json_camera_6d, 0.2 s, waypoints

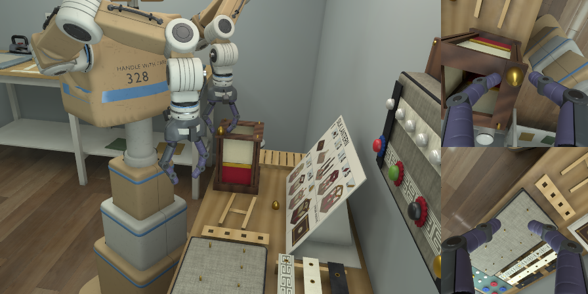R -81 65 819, -4 90 44, 83 -21 51, 36, tips 0 -26 146, 0 26 146. L 1 -59 1145, -3 90 44, -99 4 -16, 36, tips 0 27 146, 0 -26 146. Base. Camera 668, 3 -90 -43
{"right": {"position": [-0.081, 0.065, 0.819], "rotation": [-0.550, -0.384, 0.742, 0.835, -0.213, 0.508], "gripper": 0.036, "thumb": [0.000, -0.026, 0.146], "index": [0.000, 0.026, 0.146]}, "left": {"position": [0.001, -0.059, 1.145], "rotation": [0.166, 0.441, -0.882, -0.986, 0.043, -0.164], "gripper": 0.036, "thumb": [0.000, 0.027, 0.146], "index": [0.000, -0.026, 0.146]}, "base": [0.000, 0.000, 0.000]}

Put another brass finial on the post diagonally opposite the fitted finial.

{"right": {"position": [-0.081, 0.065, 0.819], "rotation": [-0.550, -0.384, 0.742, 0.835, -0.213, 0.508], "gripper": 0.035, "thumb": [0.000, -0.027, 0.146], "index": [0.000, 0.026, 0.146]}, "left": {"position": [0.003, -0.079, 1.135], "rotation": [0.169, 0.438, -0.883, -0.985, 0.044, -0.166], "gripper": 0.037, "thumb": [0.000, 0.026, 0.146], "index": [0.000, -0.026, 0.146]}, "base": [0.001, 0.000, 0.000]}
